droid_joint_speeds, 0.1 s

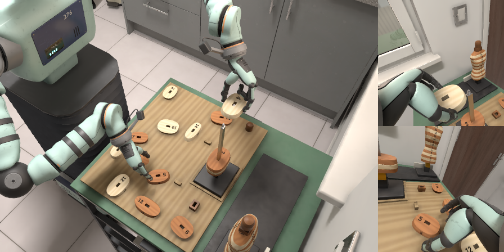R joints 49 40 -63 119 50 -122 172, 477 -110 65, 33 31 -89, 69 -73 0, 45, tips 12 0 105, 13 78 106, 5 36 62. L joints 94 48 -64 78 94 -68 82, 656 59 321, 0 -46 -89, -100 0 0, 31, tips 13 -8 105, 13 -66 105, 5 -37 53. Torso joints 227. Base. Camera 856 -448 983, -32 48 -82, 83 55 -1

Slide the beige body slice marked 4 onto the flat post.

[-0.17, -0.16, 0.16, -0.32, -0.40, 0.38, -0.40, 0.44, 0.000, 0.000, 0.000, 0.000, 0.000, 0.000, 0.000, 0.000, 0.000, 0.09, -0.19, -0.04, -0.12, -0.06, -0.02, 0.10, 0.81, 0.000, 0.000, 0.000, 0.000, 0.000, 0.000, 0.000, 0.000, 0.000, 0.000, 0.000, 0.000, 0.00]
